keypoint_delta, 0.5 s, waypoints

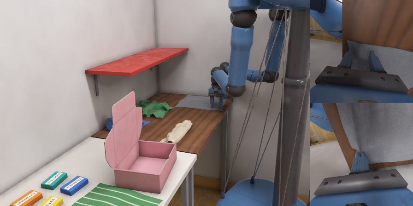R 465 628 1987, 1 100 3, -91 0 42, 2. L 370 621 1797, 0 100 0, -90 0 43, 46. Base. Camera 642, -1 31 95, 100 5 0

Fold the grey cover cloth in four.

R500503500504501498496501502 L500511500500500500500499500 B500500500
